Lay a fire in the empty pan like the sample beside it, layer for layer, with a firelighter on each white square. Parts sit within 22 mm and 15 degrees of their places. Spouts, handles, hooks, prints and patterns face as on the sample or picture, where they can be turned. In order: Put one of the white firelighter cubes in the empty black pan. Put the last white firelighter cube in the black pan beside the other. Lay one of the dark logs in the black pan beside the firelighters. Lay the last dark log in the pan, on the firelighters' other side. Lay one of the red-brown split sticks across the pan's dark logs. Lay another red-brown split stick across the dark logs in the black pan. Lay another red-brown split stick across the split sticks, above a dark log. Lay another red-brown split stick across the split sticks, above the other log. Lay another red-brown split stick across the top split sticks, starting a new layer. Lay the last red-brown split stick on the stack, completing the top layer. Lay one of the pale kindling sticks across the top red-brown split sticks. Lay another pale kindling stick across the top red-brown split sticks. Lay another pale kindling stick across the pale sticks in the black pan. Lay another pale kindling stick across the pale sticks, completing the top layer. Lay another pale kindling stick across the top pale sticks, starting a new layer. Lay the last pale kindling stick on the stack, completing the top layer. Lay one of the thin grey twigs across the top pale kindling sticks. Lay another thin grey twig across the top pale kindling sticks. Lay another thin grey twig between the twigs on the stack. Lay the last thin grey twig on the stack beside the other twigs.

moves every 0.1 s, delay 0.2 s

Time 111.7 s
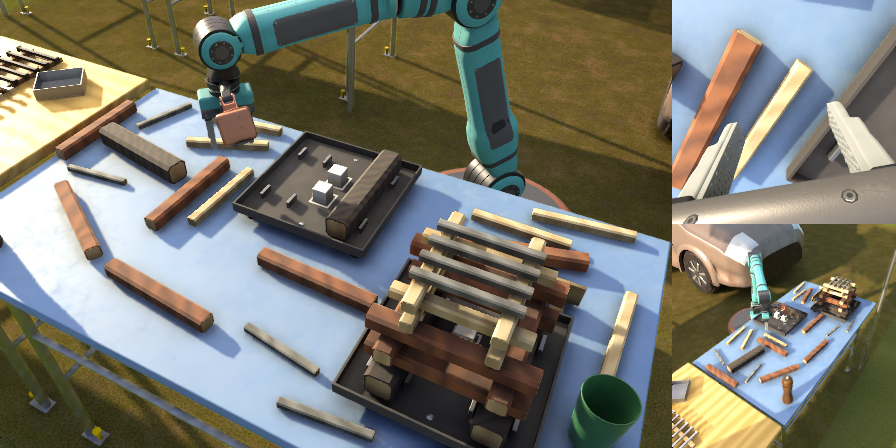C543 R440685517500600499596500528070

R435504525501480501500
R435504526500480501500
R435505525500480500500
R435506525500480500500
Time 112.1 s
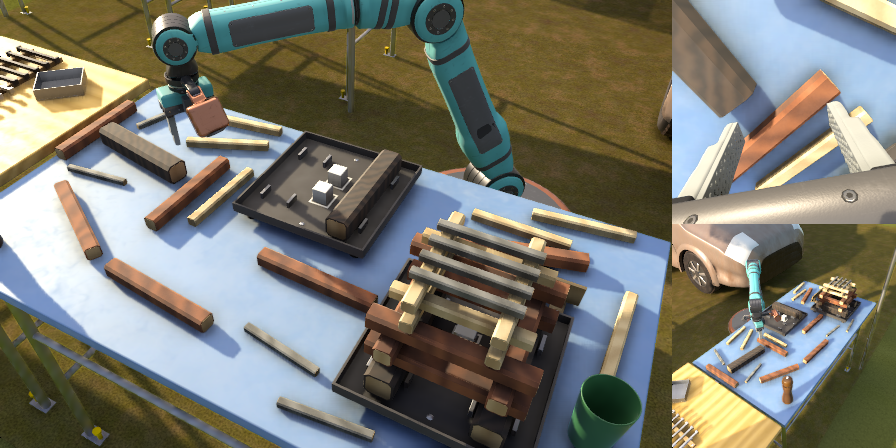C543 R417687525500600500586500550070

R438508524500481501500
R443510522500482501500
R457512517500486501500
R471513512501491501500
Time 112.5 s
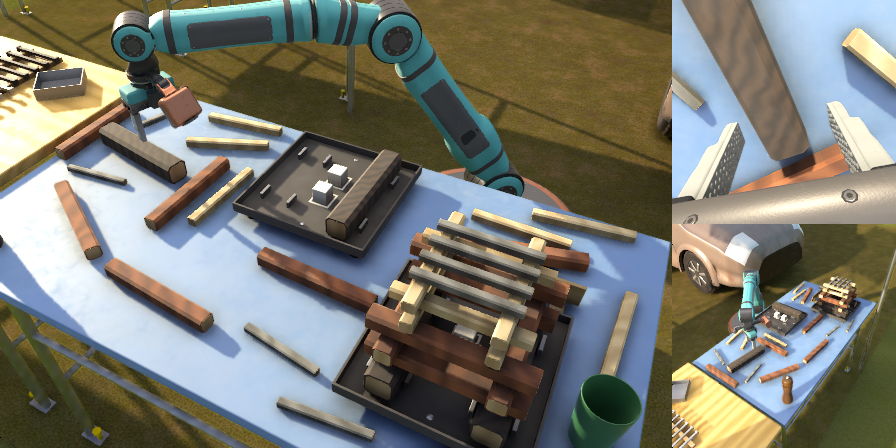C543 R395689533501600500572500569070

R487509506501495501500
R496504502
hold
hold
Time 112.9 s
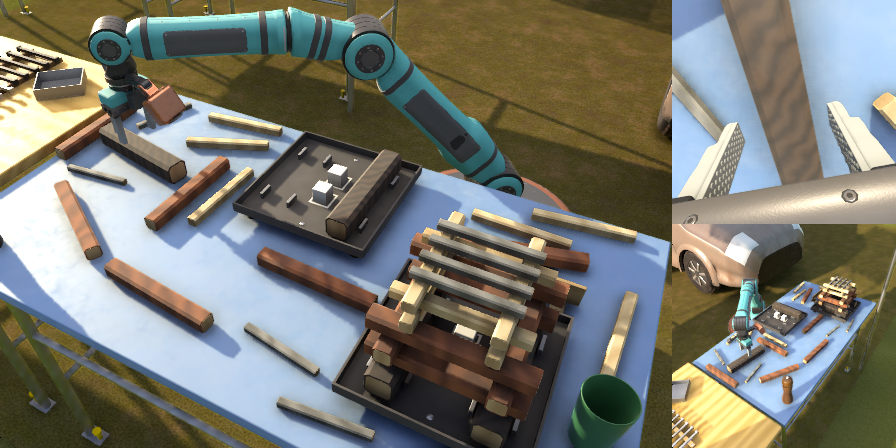C543 R382694538500600500562500578070

hold
hold
R500509501
R500521501500501500500
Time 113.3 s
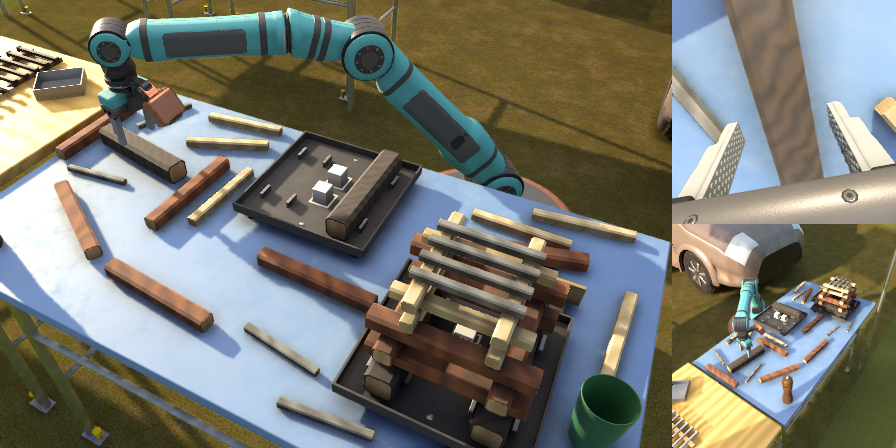C543 R382694538500600500562500579070

R500532501
R501536501
R501529501
R501520501
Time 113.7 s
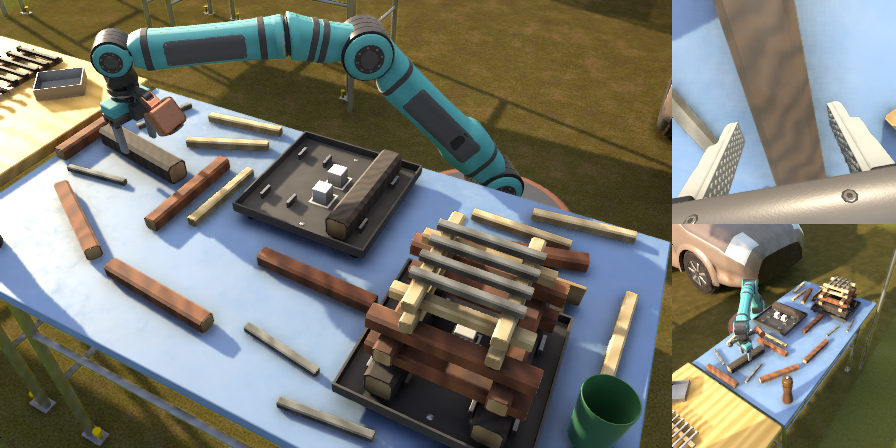C543 R382702538500600500562500578070

R501510501
hold
hold
R501498500500500500460
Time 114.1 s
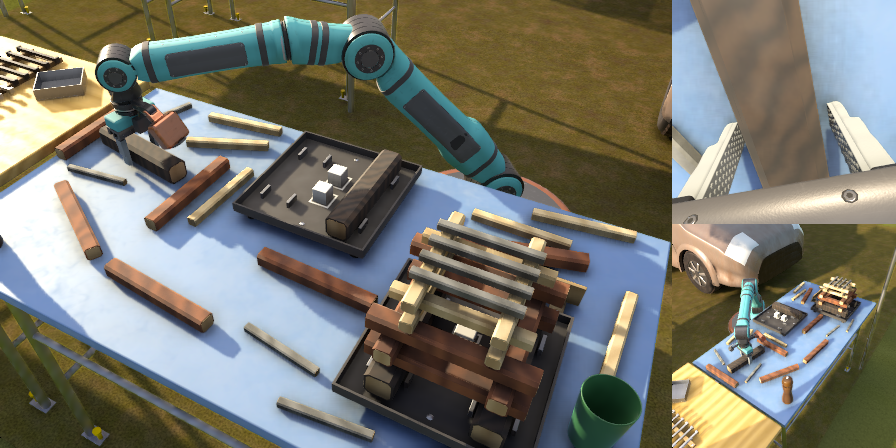C543 R382709538500600500562500578070

R501498500500500500460
R501498500500500500460
R502498500500500500490
R502497500500500500490
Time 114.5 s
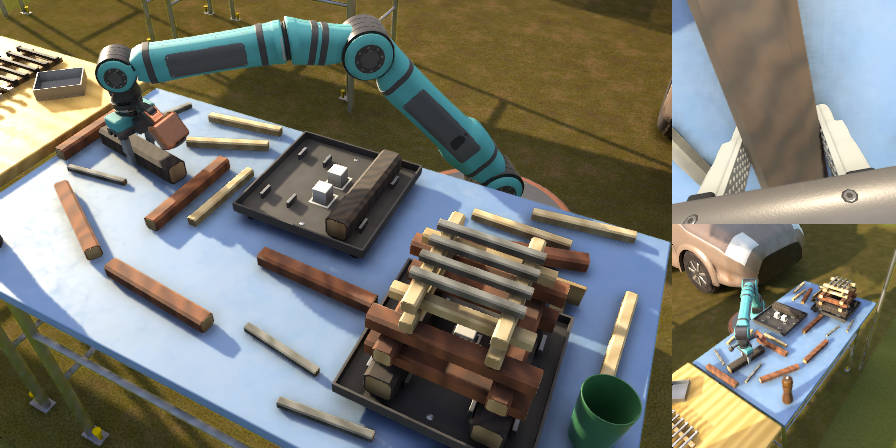C543 R382709538500600500562500578050

R502489500500501500490
R504478500500502500500
R514464497499508500500
R526455493499513500500
R540455488500519501500
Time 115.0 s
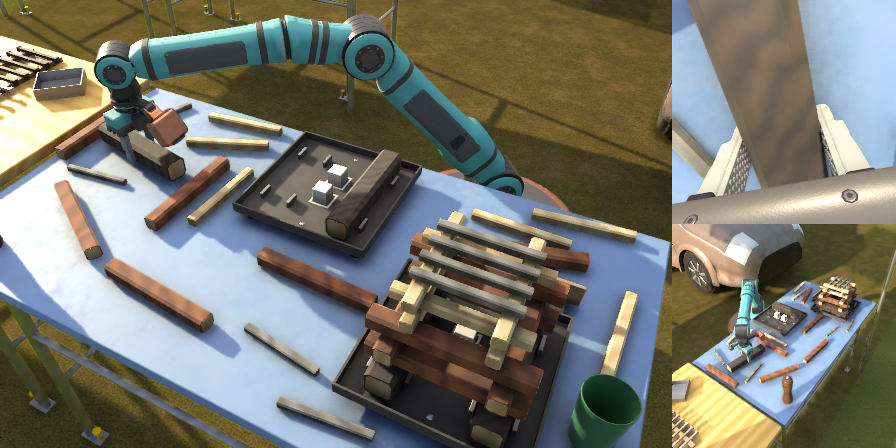C543 R382706538500600500564500577050

R551462485500521500500
R557472484500522500500
R560477484500523500500
R562481483500523500500
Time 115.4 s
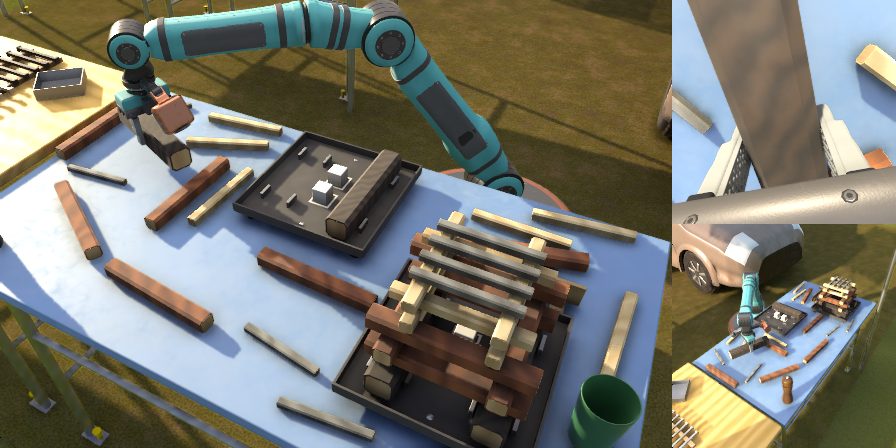C543 R395693534500600500579500562050

R563484482500523500500
R563486482499523500500
R563488481499523500500
R563489482499523500500
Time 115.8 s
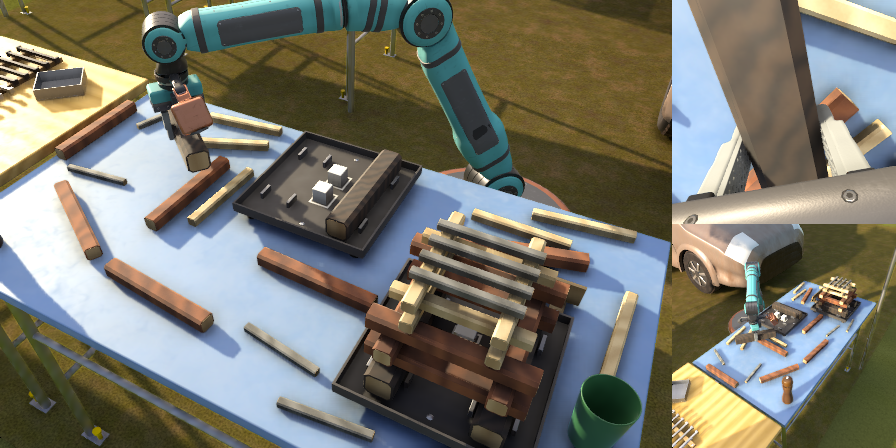C543 R416687528500600501593500538050

R564490482500523500500
R564491482500523500500
R563492482500523500500
R563495482499523499500
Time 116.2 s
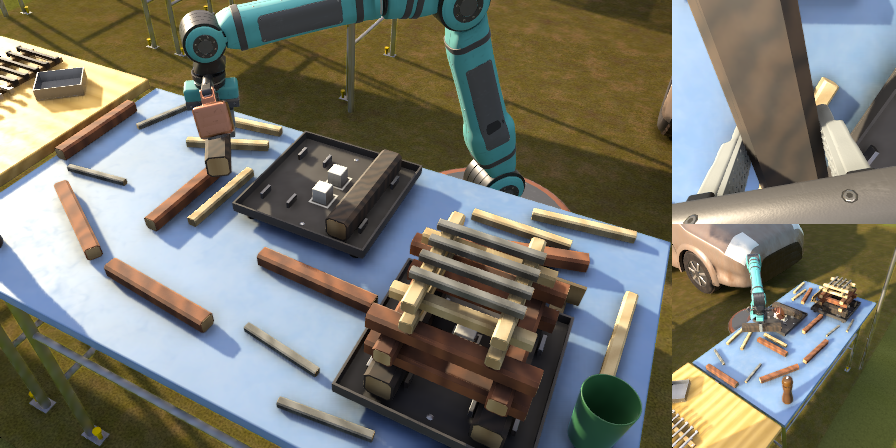C543 R437684522499600500599500511050

R564497482499523499500
R564501482499523500500
R562506482500522500500
R554516484500521500500
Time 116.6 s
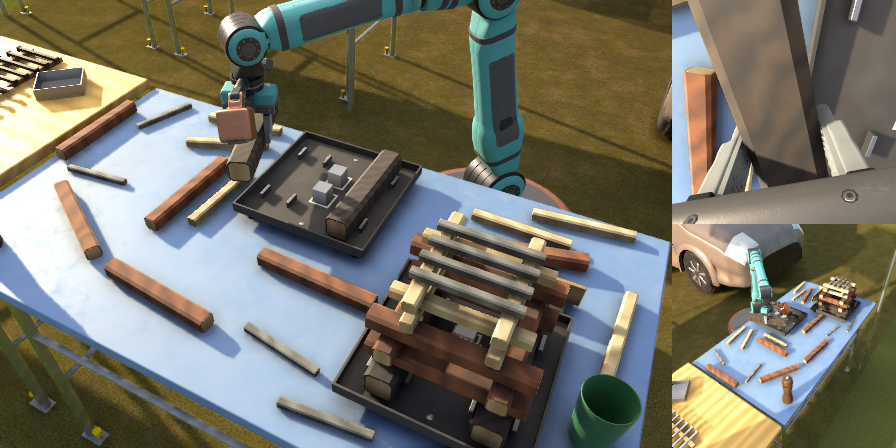C543 R458683515500600500599500483050

R544525487500520500500
R529528492500516500500
R516524496500511500500
R507515499
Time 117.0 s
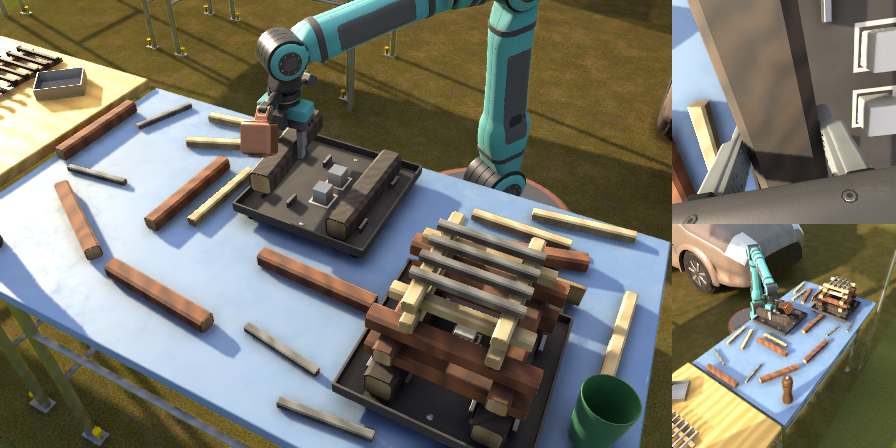C543 R476690510500600500591500459050

hold
hold
hold
R501507500
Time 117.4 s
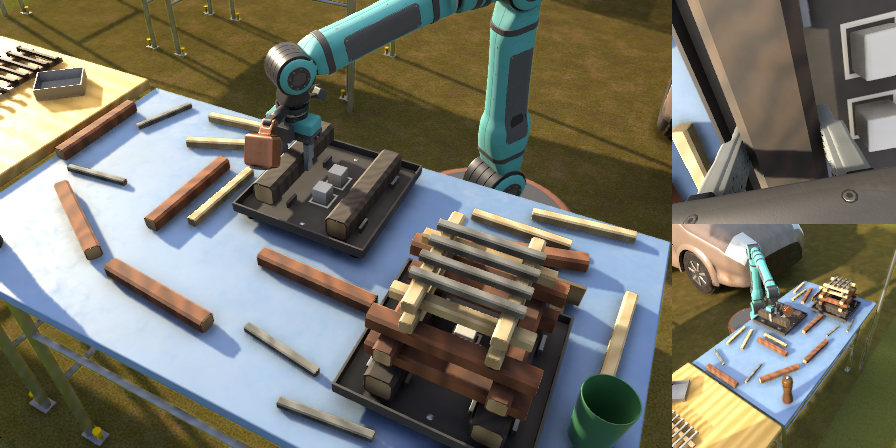C543 R478695509500600501588500453050

R501515500
R501518500
R501514501
R501508501
R501505501499501500514
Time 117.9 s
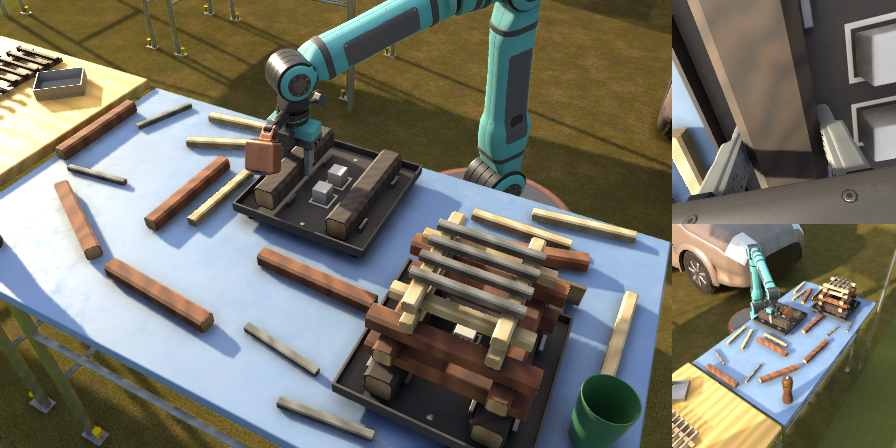C543 R478700509500600501588500453050

hold
hold
R501499500500500500500
hold
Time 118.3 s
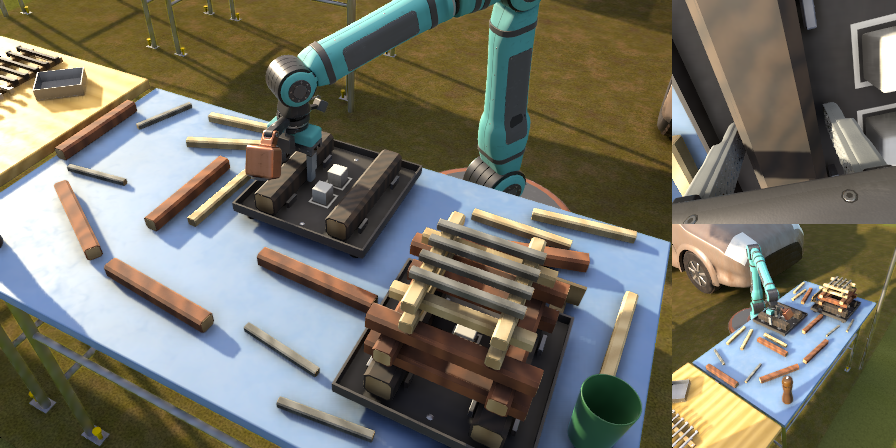C543 R478702509500600500588500452064

hold
R502488500
R501476501
R501459500
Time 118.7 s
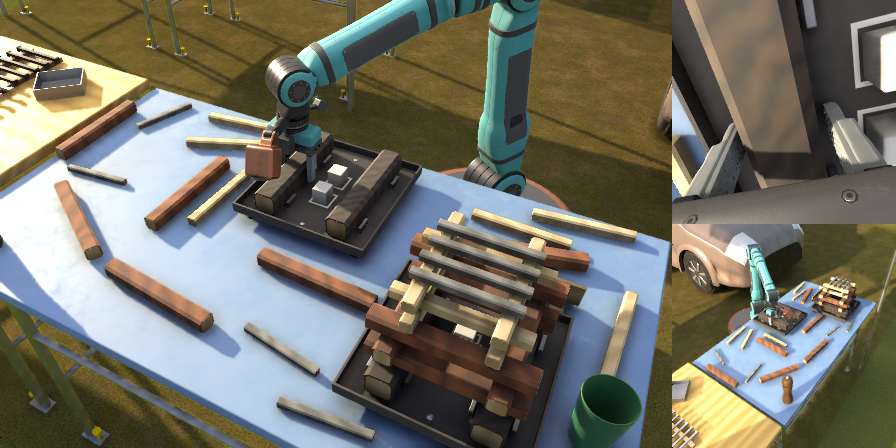C543 R478702509500600500588500452064

R497449499500498500500
R484448492500494500500
R469453486500488500500
R453462479500483500500
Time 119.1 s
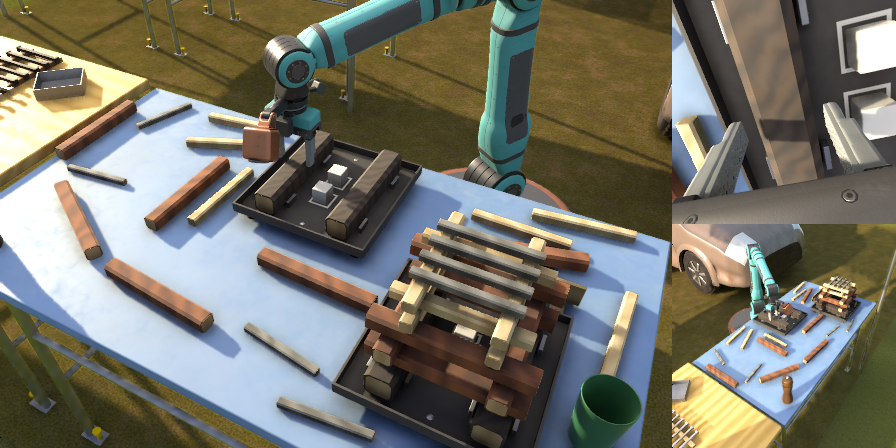C543 R478689509500600500588500453064

R444470475500480500500
R439476472500478500500
R438481471500477500500
R439486472500478500500
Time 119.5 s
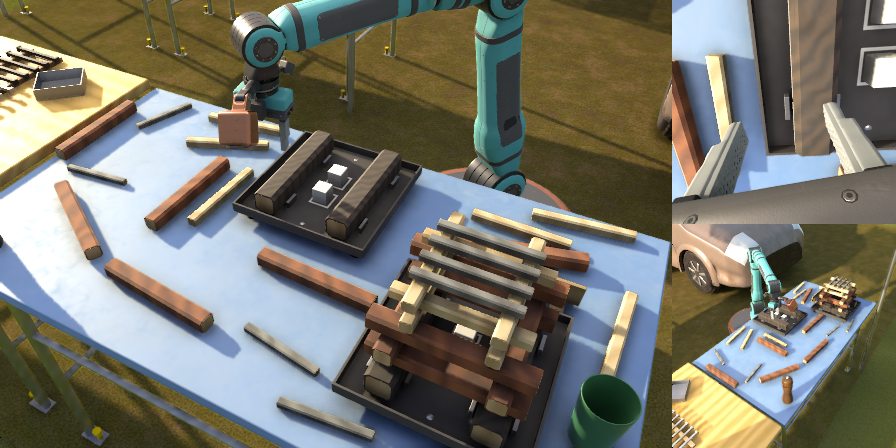C543 R462676502500600500596500471064

R443491474500479500500
R455500480500484501500
R470507486500489501500
R486508493500494501500
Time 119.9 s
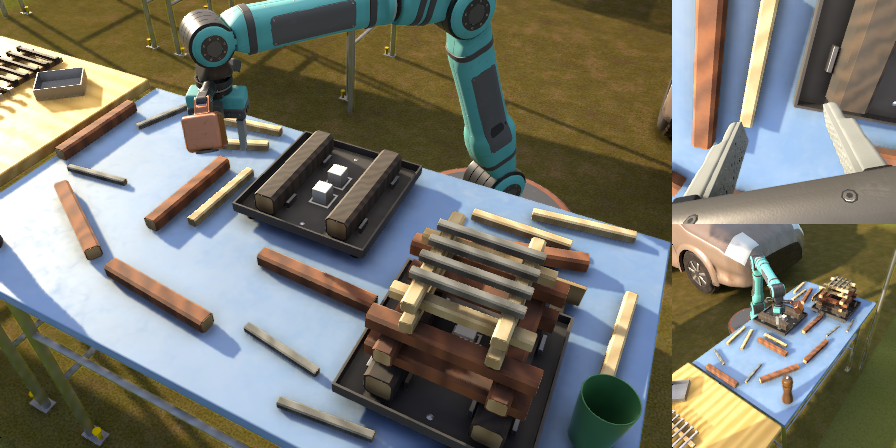C543 R442672492501600500600499496064

R495504497
hold
hold
hold
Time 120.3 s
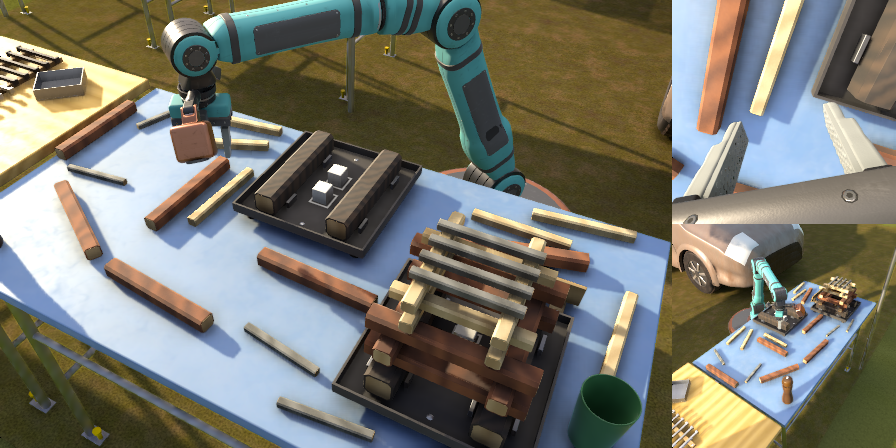C543 R436675490500600500600500504064

B500496500
B502485500
B504469500
B505455501
B506446501
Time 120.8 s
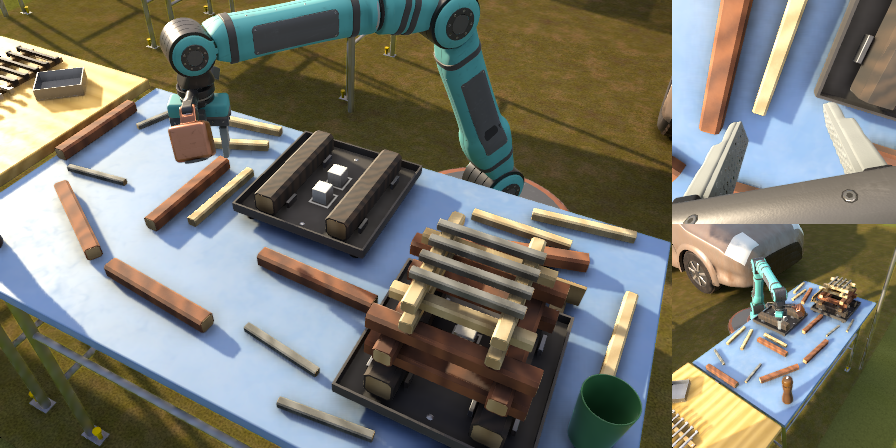C543 R434674490499600500600501504064

B506445500
B506450500
B505461500
B503476500
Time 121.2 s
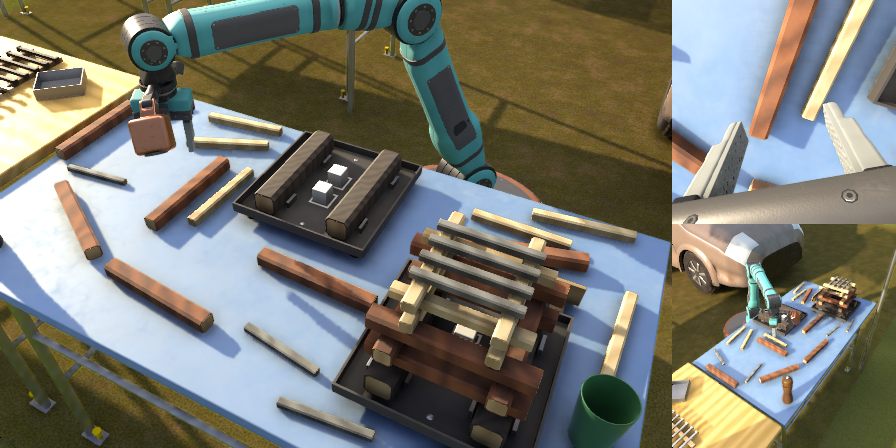C543 R413675497500600500600500504064

hold
hold
hold
hold
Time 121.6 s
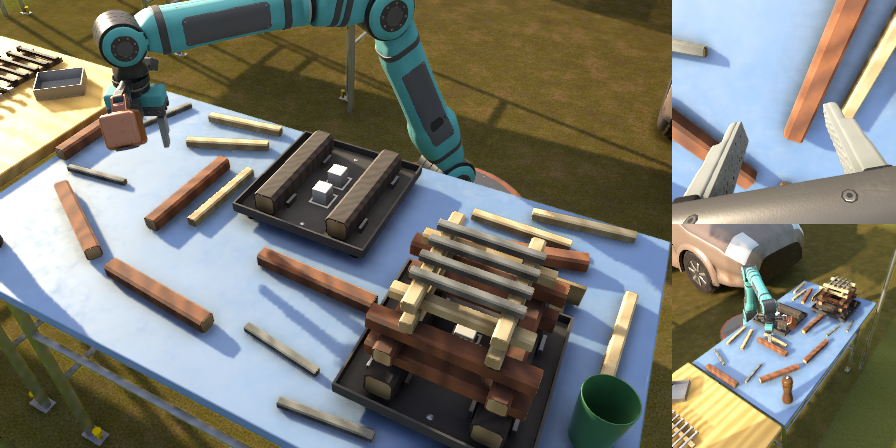C543 R402675500500600500600500504064

hold
hold
hold
R493502497500499500488
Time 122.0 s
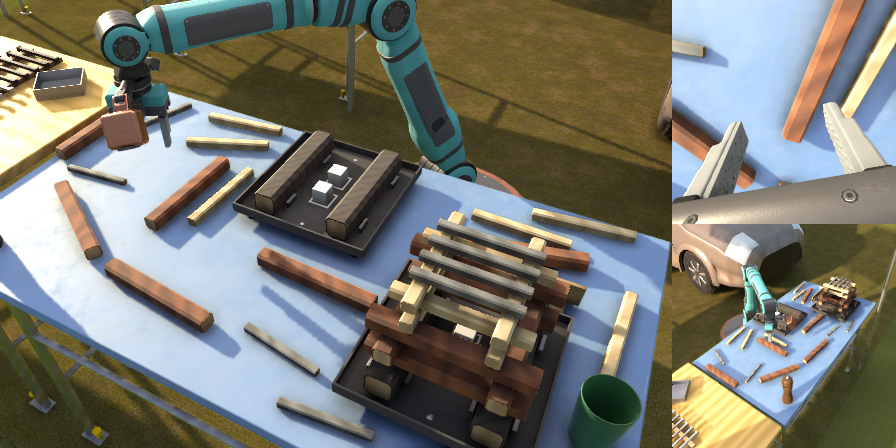C543 R403675500500600500600500504064

R483506492500497500500
R468513486500492500500
R456518480500487500500
R448521477500482500500
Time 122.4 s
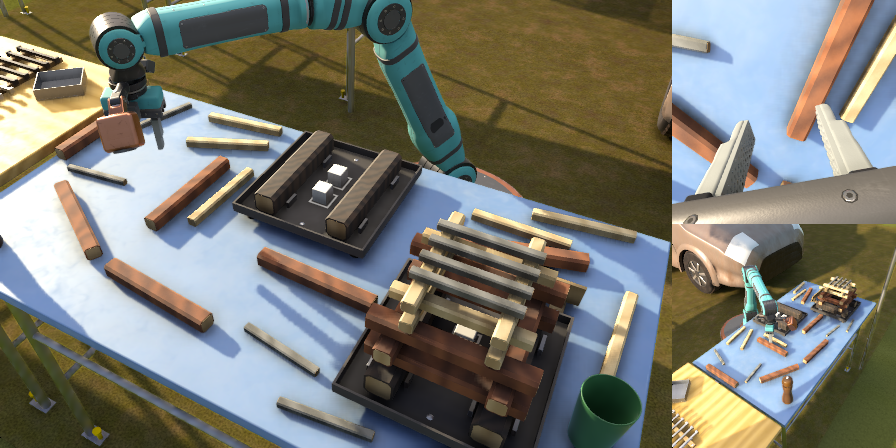C543 R400676498500600500600500506052

R444523475500480500500
R444525475500479501500
R445526475500479501500
R449528477500479501500
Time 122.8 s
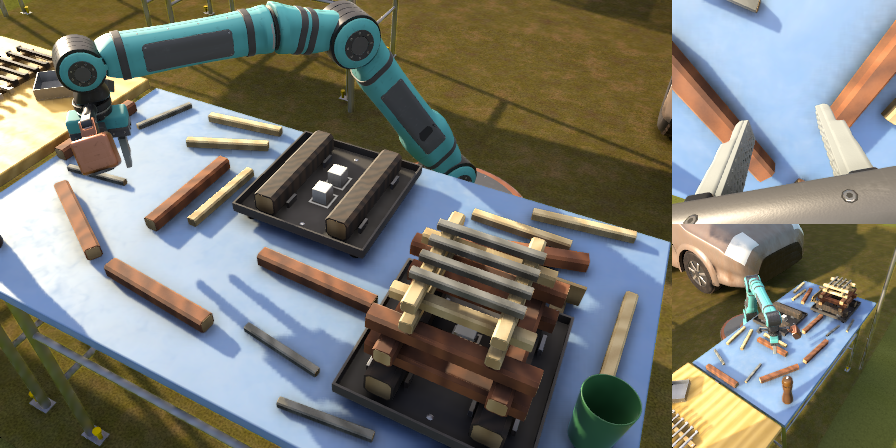C543 R382684490500600500597500526052

R454529480500481500500
R467527486500485500500
R480522491500490500500
R492512496
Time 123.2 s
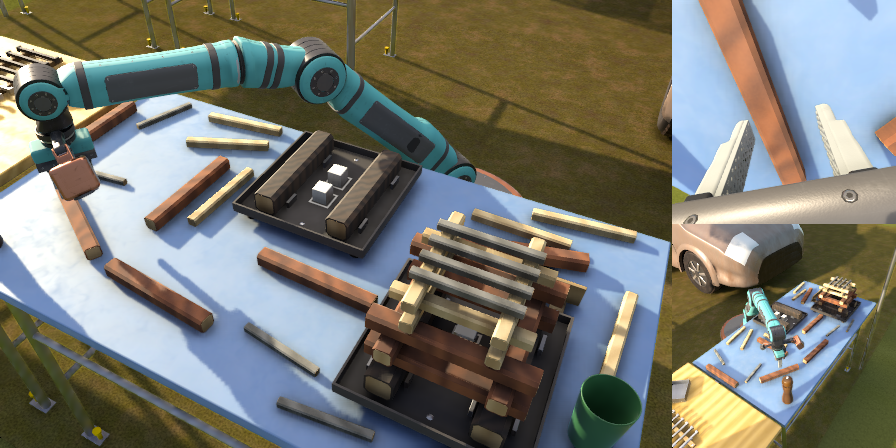C543 R364694482500600500588500548052

R498504499
hold
hold
hold
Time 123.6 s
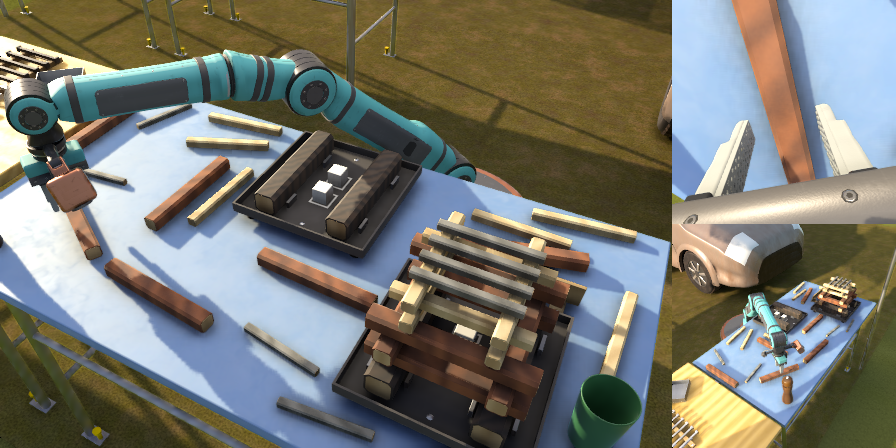C543 R361698481500600500584500554052

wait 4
R502498501
hold
hold
hold
R501507501
R500516501
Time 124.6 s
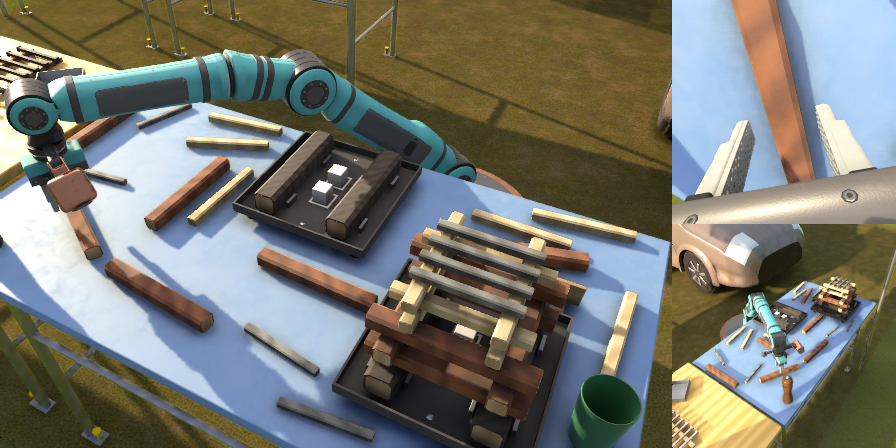C543 R361698481500600500584500554052

R500525501
R500528501
R501524501
R501516501
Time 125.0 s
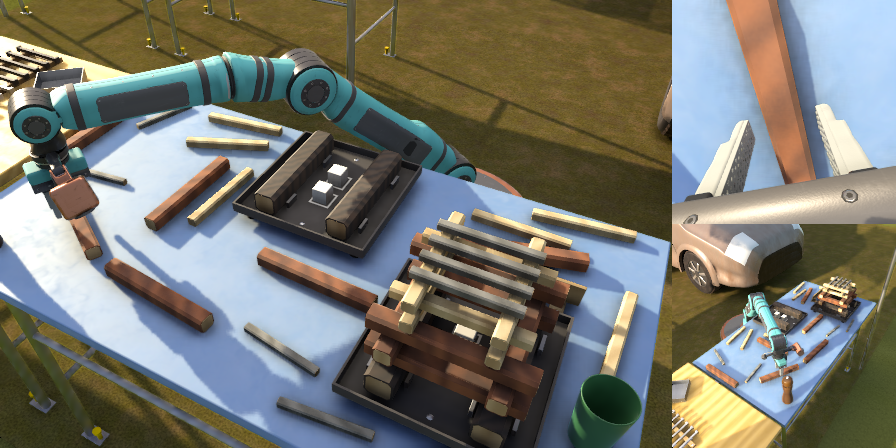C543 R360705481500600500584500554052

R502507501
hold
hold
R501498500499499500460
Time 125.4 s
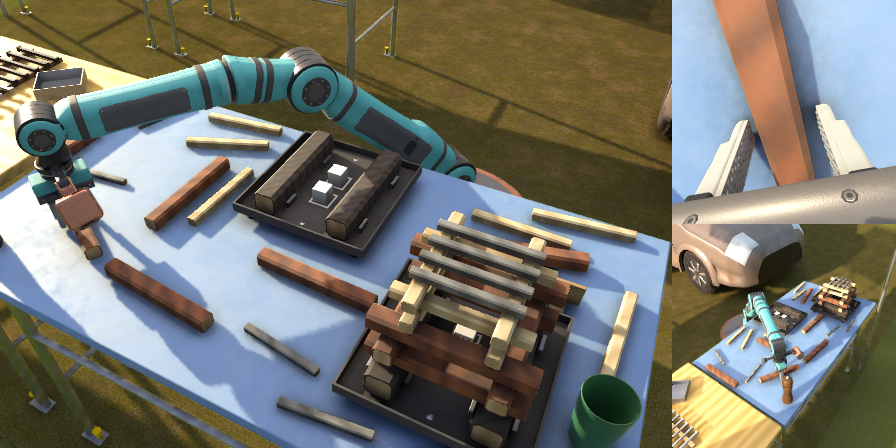C543 R360711481500600500584500554052

R501498500500499500460
R501498500500500500460
R501498500500500501468
R501496501
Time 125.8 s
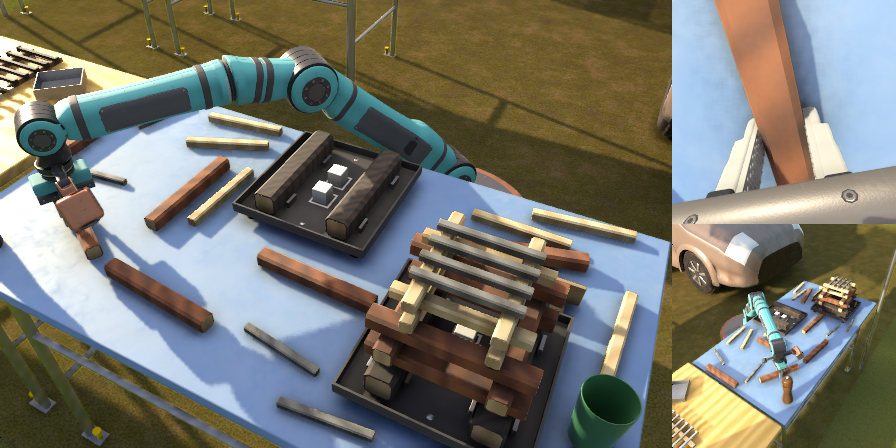C543 R360711481500600500584500554031

R503488501
R508479501
R522470500500498500500
R538465500500496500500
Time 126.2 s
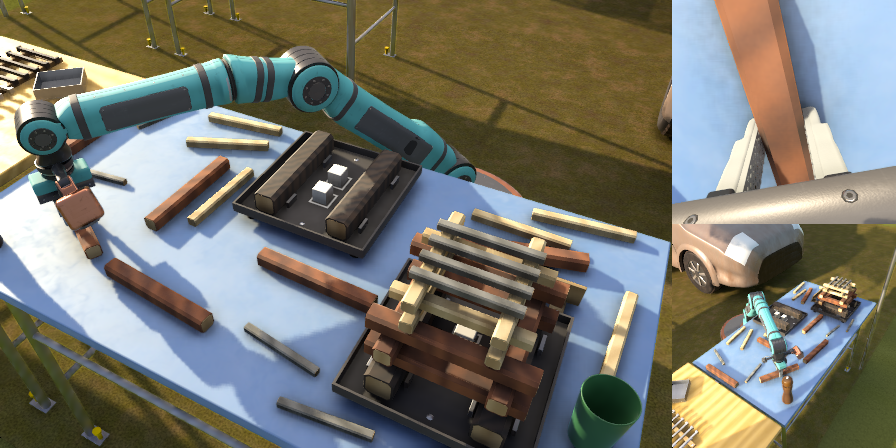C543 R360709481500600500584500554031

R554467500500494500500
R563472500500493500500
R567478500500492500500
R568482500500492499500
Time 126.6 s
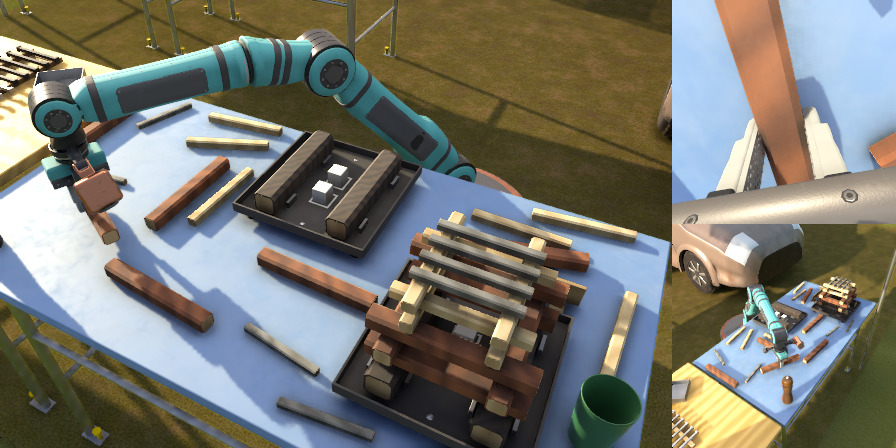C543 R373699481499600500581501558031

R568484499500492499500
R568485500500493499500
R569485500500493500500
R570486500500493500500
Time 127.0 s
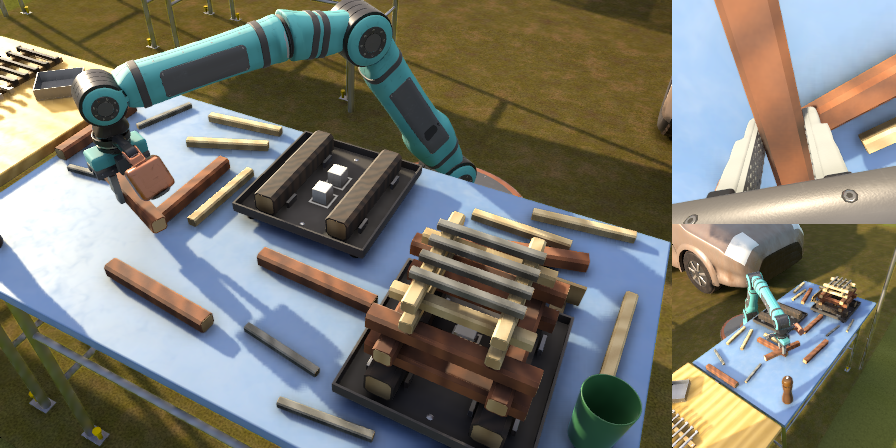C543 R396694481500600500575500566031

R570486500500492500500
R569487499500492499500
R569488500500492499500
R569488500500492499500
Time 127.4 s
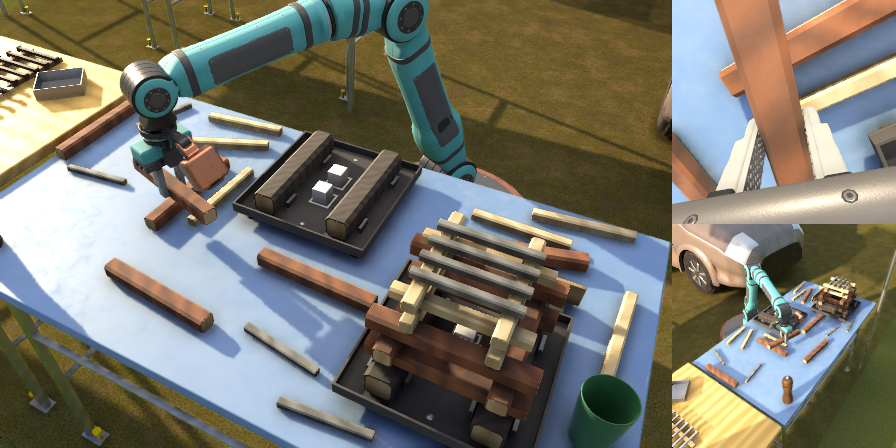C543 R419689481499600500569501572031

R569489500499492500500
R569489500499493500500
R569490500500493499500
R570490500500493499500
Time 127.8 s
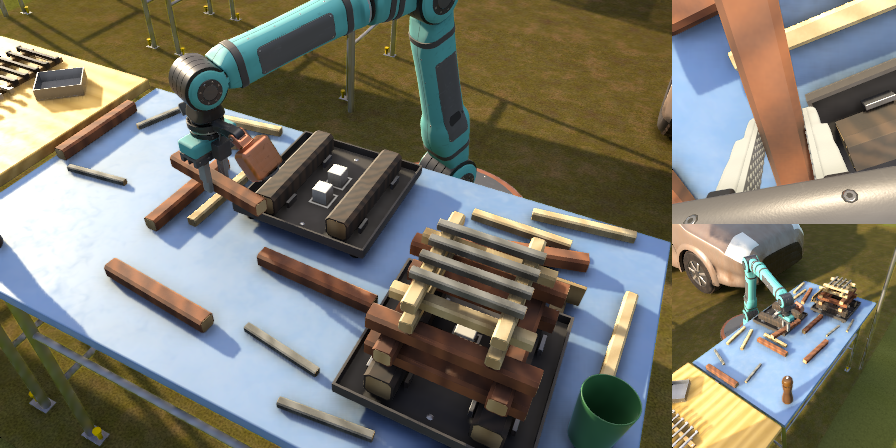C543 R442686481499600500562501578031

R570491499500492499500
R570492499500492500500
R566494500500492500500
R561498500500493499500
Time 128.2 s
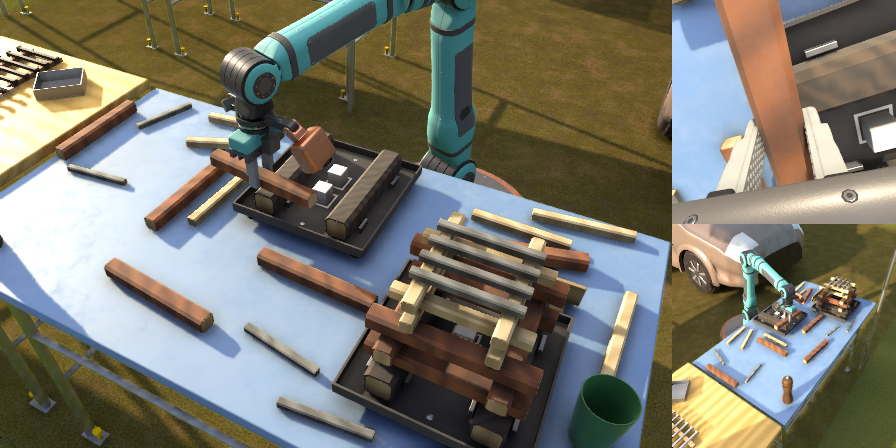C543 R465683480499600500555500583031

R547503500500495499500
R532507500500497499500
R516507500
hold
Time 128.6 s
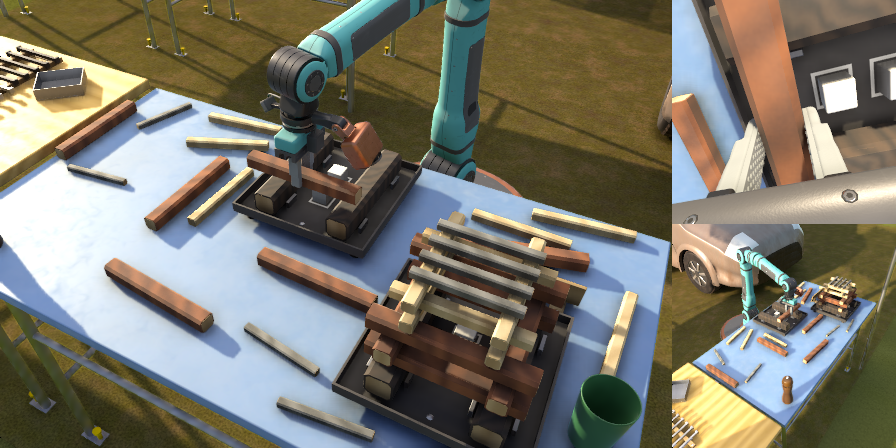C543 R485683480499600500548500587031

hold
hold
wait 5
R501506501
R501512500
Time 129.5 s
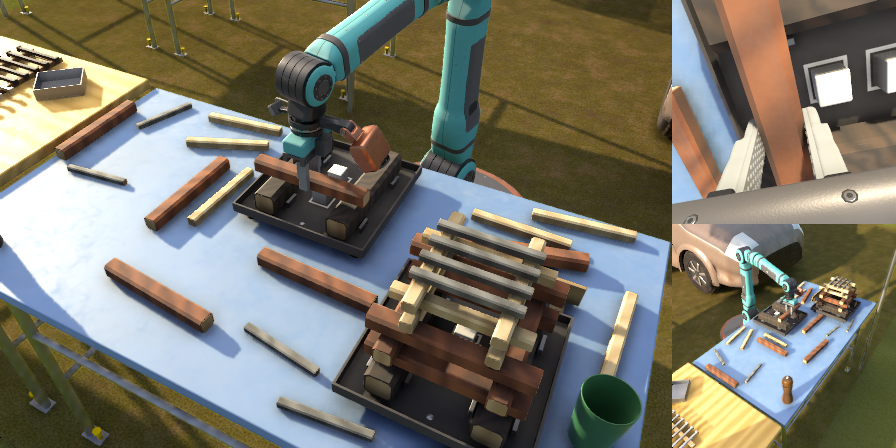C543 R487685480500600500548500588031

R501515500
R501511500
R501507501
R501504501500500500515
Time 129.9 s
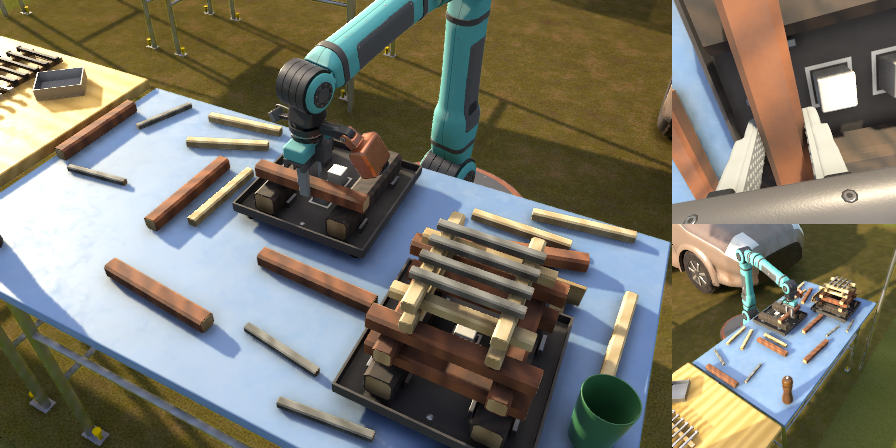C543 R487689480500600500548500588031

hold
hold
hold
hold
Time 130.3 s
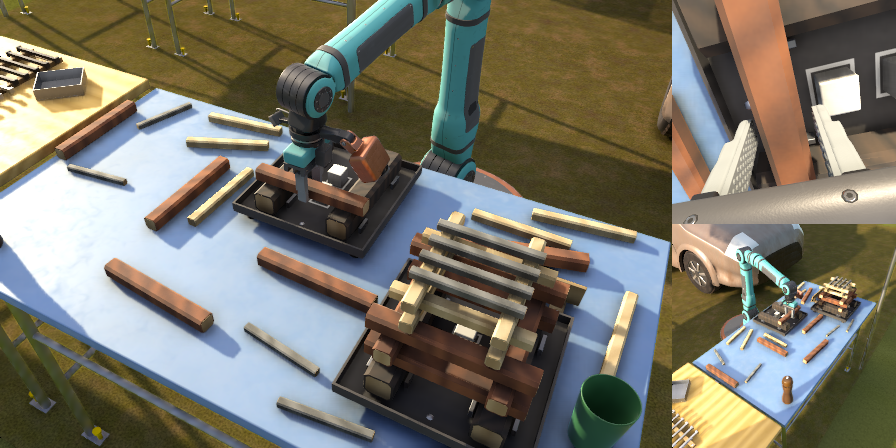C543 R487691480500600500548500588046

hold
R500489501
R500479501
R499467500
R497462497
R485468489
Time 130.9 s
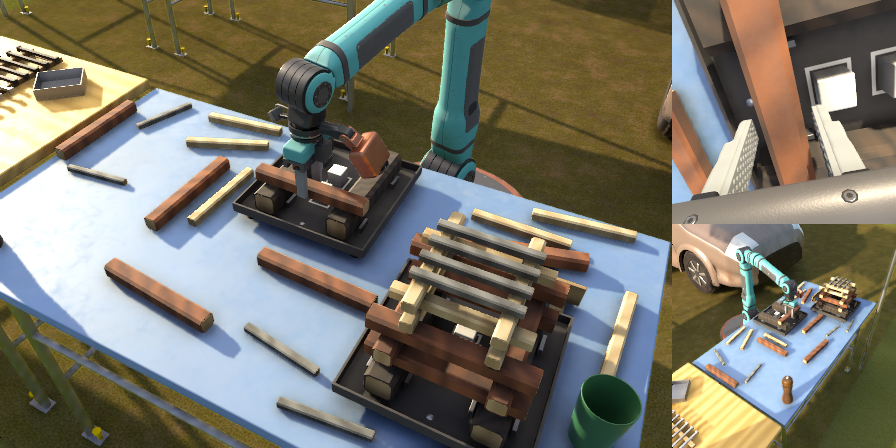C543 R487687480500600500548500588046

R472478479
R459492469500501500500
R451501464500502500506
R448507462
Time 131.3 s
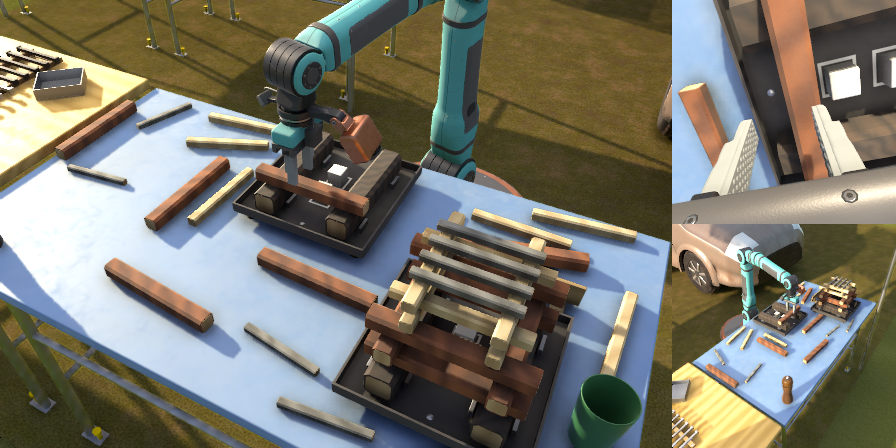C543 R481677476500600500548500588046

R447509461499502501500
R447511461499502501500
R447512461500502501500
R448513461500502501500
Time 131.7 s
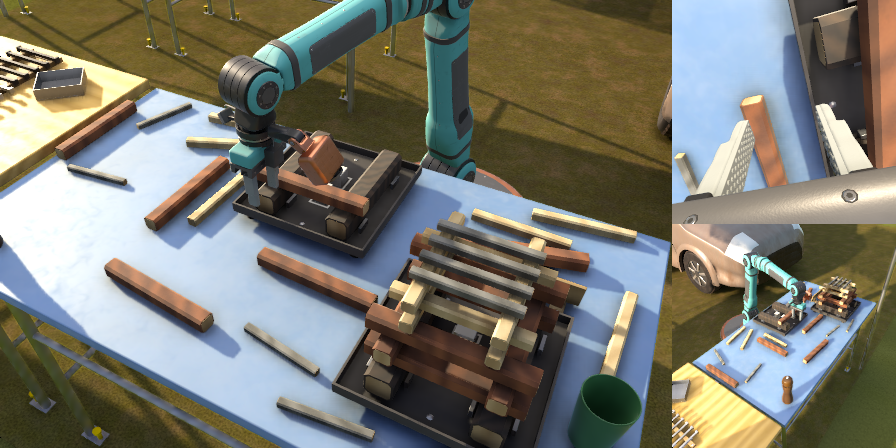C543 R463680462500600500550500587052

R448514461500502501500
R448514461500502500500
R448515461500502500500
R448517461499502501500
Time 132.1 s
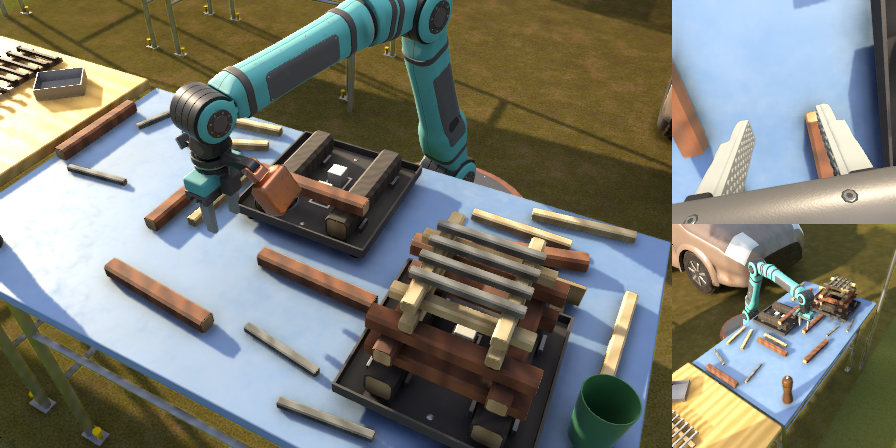C543 R445684449500600500552500585052

R449518462499502501500
R453519465499502501500
R457520468500502501500
R468520476
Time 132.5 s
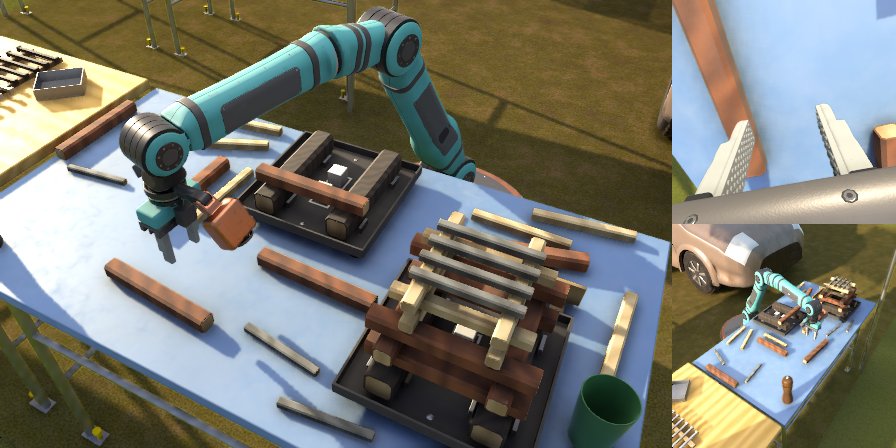C543 R427691435500600500554500584052

R480518485
R492511493
R498504498
hold
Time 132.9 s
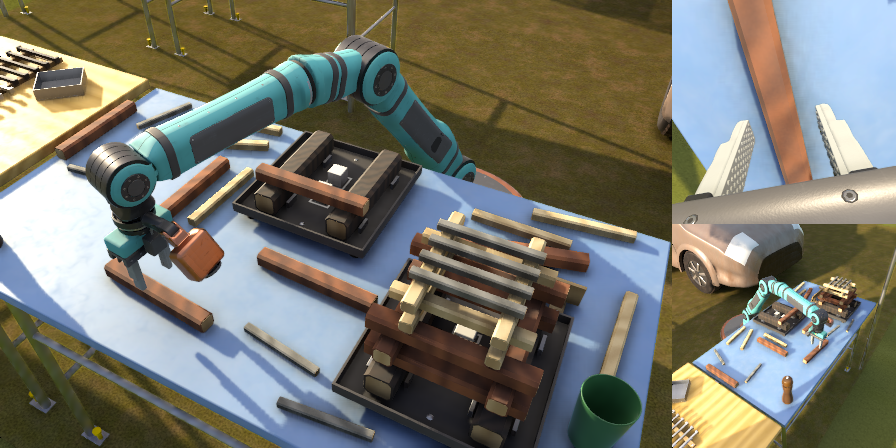C543 R416698427500600500556500583052

R501499500
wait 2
R501507500
R501516499
R501525499
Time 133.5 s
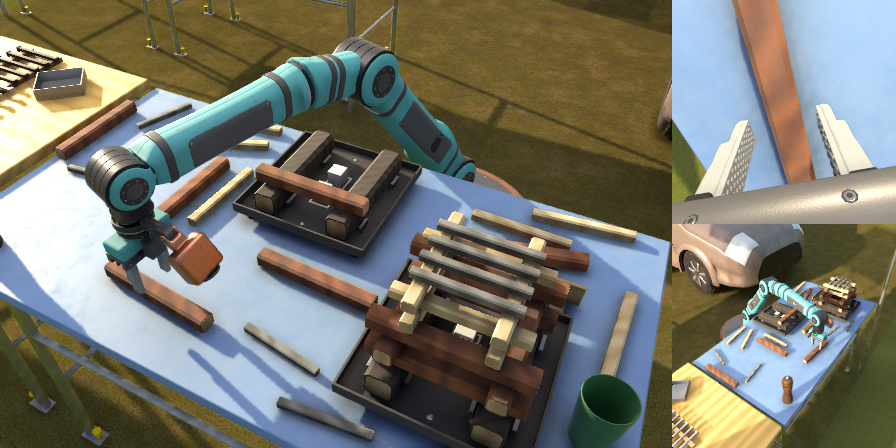C543 R416699427500600500555500583052

R501528500
R501524501
R501516501
hold
